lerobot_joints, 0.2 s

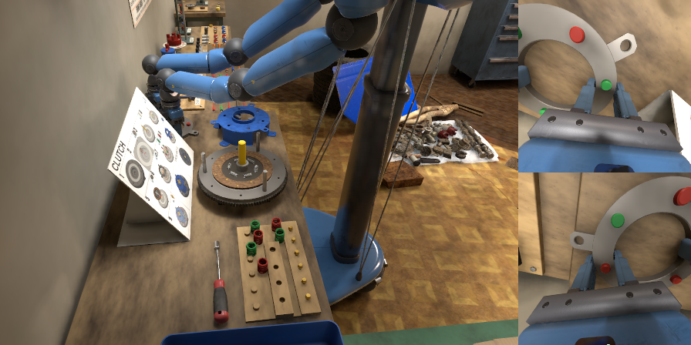R joints 1 46 41 0 -87 -33, 684 -222 18, 0 0 -100, -54 84 0, 36. L joints -31 47 39 0 -86 64, 601 -94 18, 0 0 -100, -55 84 0, 36. Torso joints 656. Base. Camera 287 1035 742, -1 -78 -63, -100 0 1
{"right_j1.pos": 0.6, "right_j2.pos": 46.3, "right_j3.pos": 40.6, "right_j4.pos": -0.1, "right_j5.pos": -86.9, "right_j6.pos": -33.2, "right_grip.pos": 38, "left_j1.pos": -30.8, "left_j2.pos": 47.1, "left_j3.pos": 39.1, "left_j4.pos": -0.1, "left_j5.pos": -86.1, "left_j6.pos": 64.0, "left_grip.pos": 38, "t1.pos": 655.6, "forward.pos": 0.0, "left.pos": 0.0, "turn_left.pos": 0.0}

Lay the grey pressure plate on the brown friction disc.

{"right_j1.pos": 0.5, "right_j2.pos": 45.9, "right_j3.pos": 41.3, "right_j4.pos": -0.1, "right_j5.pos": -87.2, "right_j6.pos": -33.3, "right_grip.pos": 21, "left_j1.pos": -30.7, "left_j2.pos": 46.8, "left_j3.pos": 39.7, "left_j4.pos": -0.1, "left_j5.pos": -86.5, "left_j6.pos": 63.7, "left_grip.pos": 21, "t1.pos": 660.2, "forward.pos": -0.2, "left.pos": 0.1, "turn_left.pos": 0.0}
